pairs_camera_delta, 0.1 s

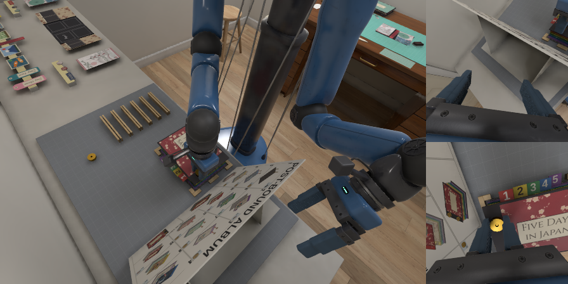R -41 90 647, -8 56 82, -63 -67 40, 24. L 173 164 414, -68 60 42, 15 -45 88, 94. Base. Camera 670, 8 -56 -82

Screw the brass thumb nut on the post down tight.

R: position x=-1 y=+0 z=+0 rotation rx=-1.6 ry=+10.8 rz=+15.8 grip=-9 | L: position x=+0 y=+0 z=+0 | base forward=+0 left=+0 turn_left=+0.0
